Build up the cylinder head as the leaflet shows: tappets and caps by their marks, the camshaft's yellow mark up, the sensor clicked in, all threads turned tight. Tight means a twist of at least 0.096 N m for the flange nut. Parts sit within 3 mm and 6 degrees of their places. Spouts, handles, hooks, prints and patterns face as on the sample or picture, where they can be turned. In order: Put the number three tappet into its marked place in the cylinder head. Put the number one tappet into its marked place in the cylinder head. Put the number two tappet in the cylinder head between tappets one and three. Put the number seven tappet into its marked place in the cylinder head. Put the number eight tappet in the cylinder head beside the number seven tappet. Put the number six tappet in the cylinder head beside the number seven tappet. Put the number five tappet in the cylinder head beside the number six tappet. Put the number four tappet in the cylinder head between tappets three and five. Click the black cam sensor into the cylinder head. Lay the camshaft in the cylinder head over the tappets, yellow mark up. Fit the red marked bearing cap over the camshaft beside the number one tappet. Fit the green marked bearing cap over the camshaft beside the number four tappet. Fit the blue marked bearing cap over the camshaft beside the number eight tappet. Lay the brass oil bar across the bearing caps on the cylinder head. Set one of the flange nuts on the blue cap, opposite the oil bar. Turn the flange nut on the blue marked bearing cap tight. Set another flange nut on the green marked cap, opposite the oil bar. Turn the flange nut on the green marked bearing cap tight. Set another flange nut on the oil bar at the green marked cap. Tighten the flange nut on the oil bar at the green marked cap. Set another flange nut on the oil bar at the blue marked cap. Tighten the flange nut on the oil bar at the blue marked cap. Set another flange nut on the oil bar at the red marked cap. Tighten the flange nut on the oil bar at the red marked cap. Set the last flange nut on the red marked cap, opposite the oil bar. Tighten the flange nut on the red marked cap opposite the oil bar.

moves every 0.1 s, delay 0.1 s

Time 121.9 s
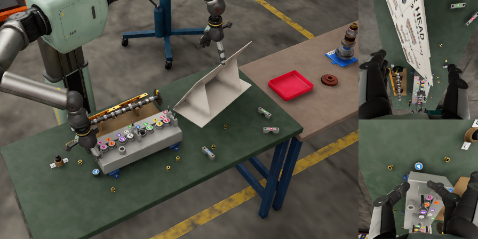C545 R408826519506600504429502571036t500472645i523603629m500526647r477603629e337716516 L537775628500600500552500415126t500576645i523426647m500426647r477426647e500685693

R498529501500499499500
R498515501
R498507501
R499503500
hold
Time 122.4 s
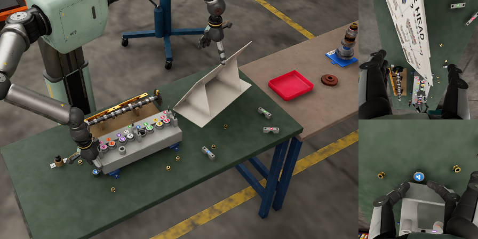C545 R408841518507600504427502569036t500472645i523603629m500526647r477603629e339725515 L537775628500600500552500415126t500576645i523426647m500426647r477426647e500685693

hold
R498500500
hold
hold
R498502500
R498509500
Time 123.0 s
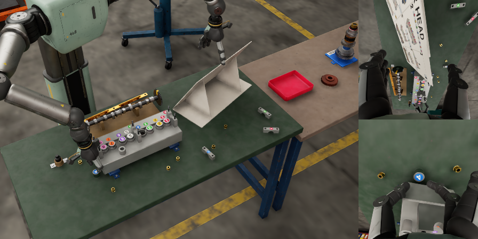C545 R408841518507600504427502569036t500472645i523603629m500526647r477603629e339725515 L537775628500600500552500415126t500576645i523426647m500426647r477426647e500685693

R498517501500499499500e511513501
R497520501e510520501
R497519500e513518501
R498512500e513511501
hold
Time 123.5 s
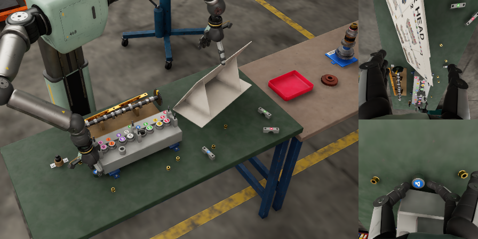C545 R407849519508600505427502568036t500472645i523603629m500526647r477603629e340731516 L537775628500600500552500415126t500576645i523426647m500426647r477426647e499685693

hold
hold
Rt500502500m500498500
Rt500505500m500495500
hold
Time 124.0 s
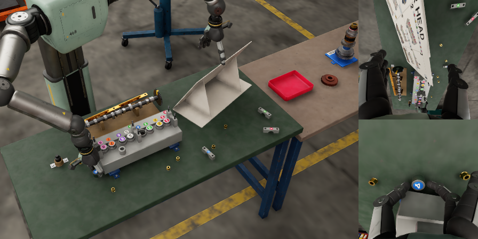C545 R408850519508600504427503568035t500473645i523603629m500526646r477603629e340732516 L537775628500600500552500415126t500576645i523426647m500426647r477426647e500685693

Rt500505500m500495500
Rt500505500m500495500
Rt500501500m500499500
Rt500505498i500498501m500493497r500498501
Rt500509497i500494505m500485495r500494505
Rt500513495i500494505m500480492r500494505
R498498498500497500500i500494505m500481493r500494505
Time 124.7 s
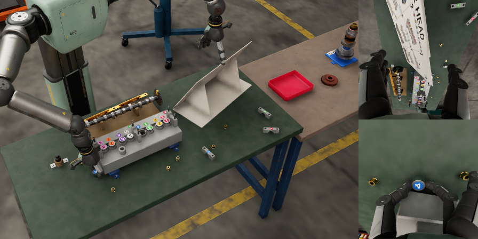C545 R408850519508600504427503568025t500478645i523599632m500520646r477599632e340732516 L537775628500600500552500415126t500576645i523426647m500426647r477426647e500685693

R498495496500493500500t500513496i500494505m500481493r500494505
R499495492500482500500i500493505r500493505
R499497488499472500500i500493504r500493504
R499500487499471500500i500493504r500493504
R499502488500474500500i500493504r500493504
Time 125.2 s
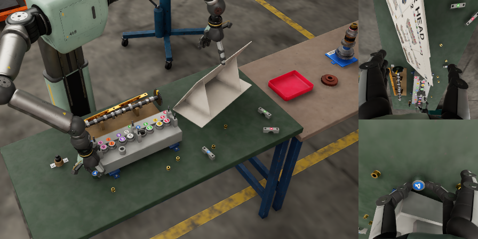C545 R407848514506600506409502542024t500479645i523589639m500520646r477589639e342730516 L537775628500600500552500415126t500576645i523426647m500426647r477426647e500685693

R498504492500484500500i500493504r500493504e517506501
R498505496499493500500i500493504r500493504e510509502
R498504499i500493503r500494503
hold
hold
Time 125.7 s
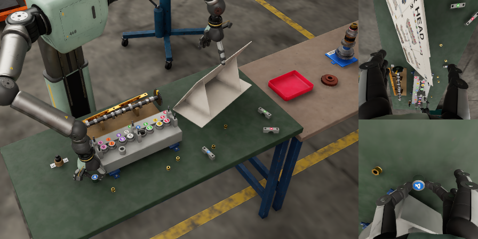C545 R408850511504600507402502522024t500479645i523579644m500520646r477580644e344731516 L537775628500600500552500415126t500576645i523426647m500426647r477426647e500684693

hold
Rt500506498m500490497
Rt500499500i500501500m500499500r500501500
Rm500501500
hold
Rt500499500m500501500
Rr500499500
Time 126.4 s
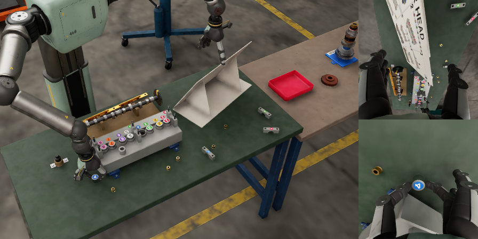C545 R408850511504600507403502522028t500477645i523579645m500522647r477580644e344731516 L537775628500600500552500415126t500576645i523426647m500426647r477426647e500684693

Rt500495500i500501499m500505500r500501499
Rt500493500i500512493m500506500r500512493
Rt500495500i500514492m500504500r500515491
Ri500514492m500502500r500515490
R498499500i500511493m500501500r500512491
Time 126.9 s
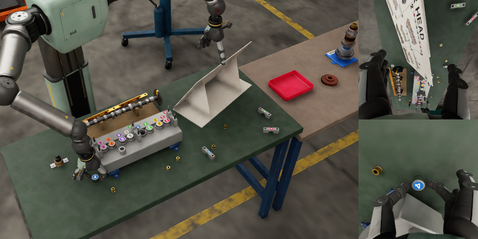C545 R408850511504600507403502522038t500471645i523587640m500527647r477589640e344731516 L537775628500600500552500415126t500576645i523426647m500426647r477426647e500684693

R498490500t500496500i500509493m500504500r500509493
R498477500t500495500i500508494m500505500r500506495
R498459500
R498445500i500503497
R498444500r500501499
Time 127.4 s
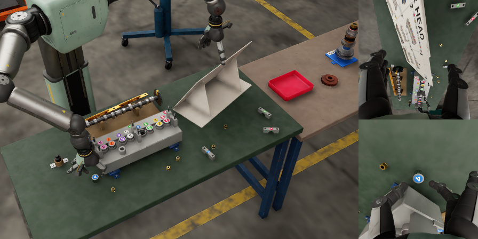C545 R408840511504600507403502522046t500467645i523602630m500532647r477601630e340726515 L537775628500600500552500415126t500576645i523426647m500426647r477426647e500684693

R498452500501501500500
R498468500501508500500i500504496
R498480499501518500500i500504496
R497486500501531500500i500504496e501496500
R497487500501543499500i500504496e499498500
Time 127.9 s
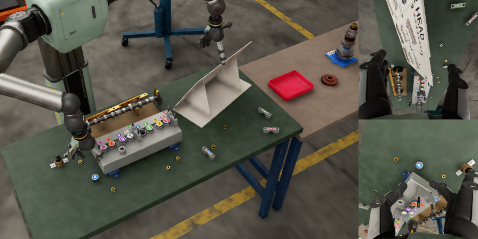C545 R408817511506600507407503535048t500466645i523599632m500532647r477602629e333717516 L537775628500600500552500415126t500576645i523426647m500426647r477426647e500684693

R498487500502549499500i500504496
R498488501502551499500i500504496
R498489500502551500500
R498489500502551500500e507498499
R498491500502551499500e509498499
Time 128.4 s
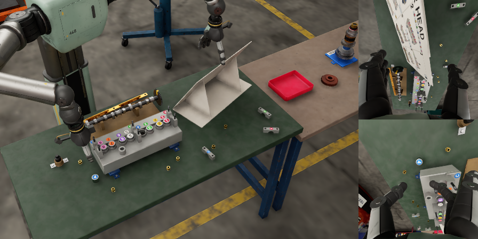C545 R407810511511599501469503595048t500466645i523599633m500532647r477602629e327717517 L537775628500600500552500415126t500576645i523426647m500426647r477426647e500684693

R498493501503551499500i500504496e513498499
R498500501503551499500
R499507501503550499500
R499511500503551500500
R498511500504551500500i500504496
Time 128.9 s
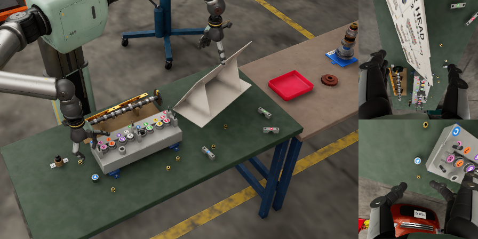C545 R408808512510599494560499580048t500466645i523598633m500532647r477602629e327718517 L537775628500600500552500415126t500576645i523426647m500426647r477426647e500685693

R499511501504551499500e522501498
R498511500504551499500e524496499
R498510500504551500500e522501498
R498511500504551500500i500504496e521507498
R498513500504552499500e519508499
